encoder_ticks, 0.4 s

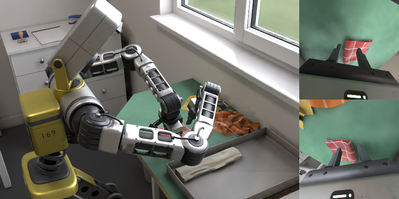R joints 72 29 -68 82 -88 90 49, 482 -78 49, -14 35 -93, 0 -94 -35, 48. L joints 100 -14 -106 79 94 -95 90, 378 -78 49, 15 34 -93, 1 94 35, 48. Torso joints 300. Base. Camera -151 -1078 875, 35 79 -50, 90 -44 -5
2864,2377,1278,2982,1044,3076,2605,48,3180,1884,847,2951,3120,969,3069,48,300,0,0,2048

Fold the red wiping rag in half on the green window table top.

2908,2374,1267,2996,1024,3112,2661,45,3212,1948,899,3044,3127,981,3067,45,300,0,0,2048
